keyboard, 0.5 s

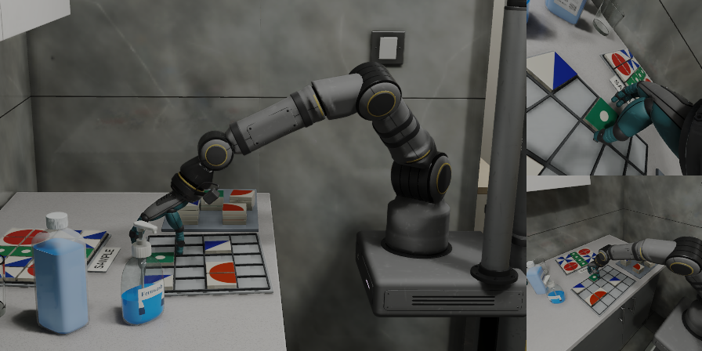R -190 548 1404, 0 100 0, -100 0 -10, 60, tips 13 3 105, 18 75 106, 4 75 105. Base. Camera 1490, 0 27 96, 100 -1 0

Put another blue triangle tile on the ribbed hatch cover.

> d6 r38 w104 e1
